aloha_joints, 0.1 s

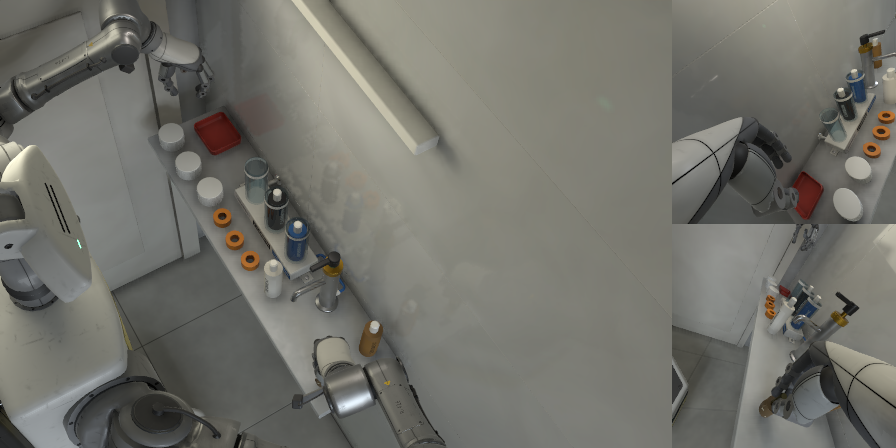R joints 66 58 -103 107 -125 16 -163, 454 -139 72, 1 0 -100, 42 91 1, 3, tips 17 40 135, 26 57 136, 7 60 136, -11 44 64. L joints -4 54 18 122 67 -81 -7, 486 496 252, 0 0 -100, -91 41 0, 36, tips 14 -24 134, 25 -77 136, 7 -76 135, -11 -43 71. Torso joints 876. Base. Camera 81 -547 1600, 33 39 -86, 84 -53 8
[-0.079, 0.937, 0.308, 2.130, 1.176, -1.406, -0.121, 0.35, 0.014, -0.024, 0.134, 0.025, -0.077, 0.136, 0.007, -0.076, 0.135, -0.011, -0.043, 0.071, 1.147, 1.009, -1.792, 1.873, -2.180, 0.287, -2.847, 0.03, 0.017, 0.040, 0.135, 0.026, 0.057, 0.136, 0.007, 0.060, 0.136, -0.011, 0.044, 0.064, 0.876, 0.000, 0.000, 0.000]

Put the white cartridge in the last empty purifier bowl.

[-0.081, 0.936, 0.309, 2.131, 1.176, -1.405, -0.122, 0.35, 0.014, -0.024, 0.134, 0.025, -0.077, 0.136, 0.007, -0.076, 0.135, -0.011, -0.043, 0.071, 1.353, 0.898, -2.095, 1.783, -2.027, 0.060, -2.933, 0.00, 0.017, 0.046, 0.132, 0.025, 0.054, 0.135, 0.007, 0.057, 0.134, -0.011, 0.044, 0.064, 0.876, 0.000, 0.000, 0.000]
